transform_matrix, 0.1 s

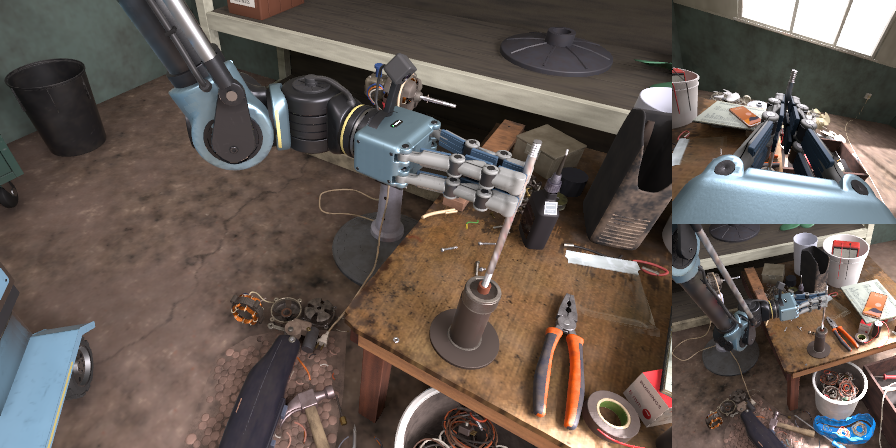R 51 -895 268, -76 -65 2, -65 76 0, 7. Camera -251 -660 530, 72 -15 -68, -20 -98 0
matrix: 0.012 -0.650 -0.760 0.051 0.011 0.760 -0.650 -0.895 1.000 -0.001 0.016 0.268; gripper: 0.007

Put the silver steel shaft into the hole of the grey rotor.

matrix: 0.008 -0.652 -0.758 0.052 0.014 0.758 -0.652 -0.895 1.000 -0.005 0.015 0.264; gripper: 0.006
